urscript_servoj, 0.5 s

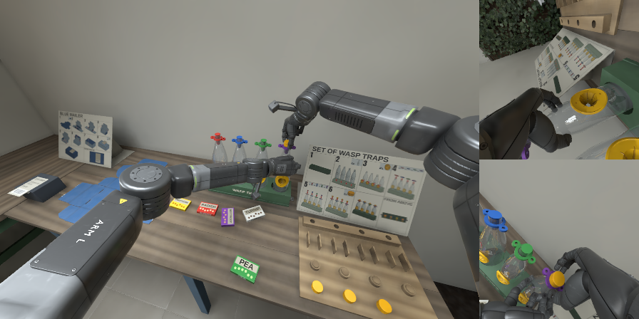R joints 107 30 -103 69 79 -64 46, 650 -189 308, -1 0 -100, 100 -3 -1, 38, tips 15 20 124, 24 73 126, 6 74 125, -10 40 62, -21 39 56. L joints 83 0 -104 59 19 -5 -3, 645 -189 206, 89 -25 -37, 26 96 0, 53, tips 15 -13 125, 24 -82 126, 6 -80 125, -10 -43 56, -22 -41 51. Torso joints 357. Base. Head 0 36. Camera 84 -3 645, 80 0 -59, 0 -100 0
servoj([1.8627, 0.5216, -1.7945, 1.2129, 1.3864, -1.1130, 0.7958]) # right
rq_move(154) # right
set_thumb([0.015, 0.020, 0.124]) # right
set_index([0.024, 0.073, 0.126]) # right
set_middle([0.006, 0.074, 0.125]) # right
set_ring([-0.010, 0.040, 0.062]) # right
set_little([-0.021, 0.039, 0.056]) # right
servoj([1.4542, -0.0064, -1.8125, 1.0213, 0.3341, -0.0903, -0.0505]) # left
rq_move(115) # left
set_thumb([0.015, -0.013, 0.125]) # left
set_index([0.024, -0.082, 0.126]) # left
set_middle([0.006, -0.080, 0.125]) # left
set_ring([-0.010, -0.043, 0.056]) # left
set_little([-0.022, -0.041, 0.051]) # left
set_torso([0.357])
set_base([0.000, 0.000, 0.0000])
set_head([0.0016, 0.6271])

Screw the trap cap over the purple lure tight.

servoj([1.6824, 0.4985, -1.4623, 0.8523, 1.8723, -1.1901, -0.5731]) # right
rq_move(229) # right
set_thumb([0.015, 0.032, 0.124]) # right
set_index([0.024, 0.066, 0.126]) # right
set_middle([0.007, 0.061, 0.125]) # right
set_ring([-0.010, 0.040, 0.066]) # right
set_little([-0.021, 0.039, 0.060]) # right
servoj([1.4535, -0.0044, -1.8113, 1.0230, 0.3331, -0.0905, -0.0510]) # left
rq_move(154) # left
set_thumb([0.018, -0.045, 0.118]) # left
set_index([0.022, -0.065, 0.123]) # left
set_middle([0.006, -0.066, 0.122]) # left
set_ring([-0.010, -0.044, 0.056]) # left
set_little([-0.021, -0.041, 0.051]) # left
set_base([0.000, 0.000, 0.0002])
set_head([0.0039, 0.6286])
